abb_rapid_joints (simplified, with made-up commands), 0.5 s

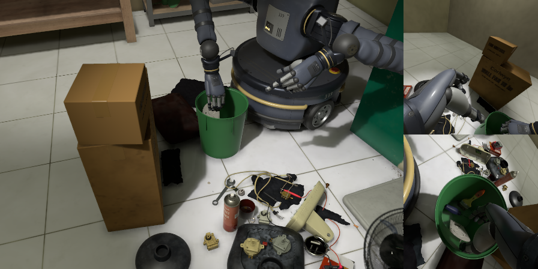R joints 118 0 -137 99 -55 28 171, 441 32 219, -6 -35 -94, 18 92 -35, 64, tips 15 6 124, 21 84 126, 3 85 125, -13 84 122, -27 86 109. L joints 107 109 -86 134 88 -47 79, 430 339 481, 41 -70 -58, -86 -50 -1, 65, tips 15 8 124, 15 -101 125, 6 -44 74, -10 -40 66, -21 -39 59. Torso joints 7. Camera 1091 969 1064, -39 -63 -67, -84 54 -2
T_ROB_R: MoveAbsJ [118.3,-0.3,-137.0,98.8,-54.8,28.5,171.0], v10, fine, tool0;
T_ROB_R: g_MoveTo 63.8;
T_ROB_R: Set_thumb [15.1,5.7,124.3];
T_ROB_R: Set_index [21.3,84.2,125.6];
T_ROB_R: Set_middle [3.4,84.8,125.1];
T_ROB_R: Set_ring [-12.6,84.2,121.8];
T_ROB_R: Set_little [-27.4,85.9,109.1];
T_ROB_L: MoveAbsJ [107.3,109.3,-86.3,134.3,88.5,-46.7,78.9], v10, fine, tool0;
T_ROB_L: g_MoveTo 65.3;
T_ROB_L: Set_thumb [15.1,7.9,124.3];
T_ROB_L: Set_index [14.6,-101.3,125.1];
T_ROB_L: Set_middle [6.3,-43.5,74.2];
T_ROB_L: Set_ring [-9.7,-40.0,65.9];
T_ROB_L: Set_little [-21.0,-39.2,59.2];
Set_torso [6.9];

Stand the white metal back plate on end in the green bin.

T_ROB_R: MoveAbsJ [124.1,7.8,-126.9,100.8,-51.3,33.2,168.5], v300, fine, tool0;
T_ROB_R: g_MoveTo 60.6;
T_ROB_R: Set_thumb [15.0,8.3,124.8];
T_ROB_R: Set_index [21.2,84.5,124.9];
T_ROB_R: Set_middle [3.4,85.2,124.4];
T_ROB_R: Set_ring [-12.1,84.1,121.9];
T_ROB_R: Set_little [-27.3,86.7,108.9];
T_ROB_L: MoveAbsJ [107.2,109.4,-86.5,134.3,88.4,-46.6,78.8], v10, fine, tool0;
T_ROB_L: g_MoveTo 64.9;
T_ROB_L: Set_thumb [15.2,8.6,124.3];
T_ROB_L: Set_index [14.7,-101.2,125.2];
T_ROB_L: Set_middle [6.3,-43.7,73.6];
T_ROB_L: Set_ring [-9.7,-39.9,65.8];
T_ROB_L: Set_little [-21.6,-39.2,58.5];
Set_torso [7.8];
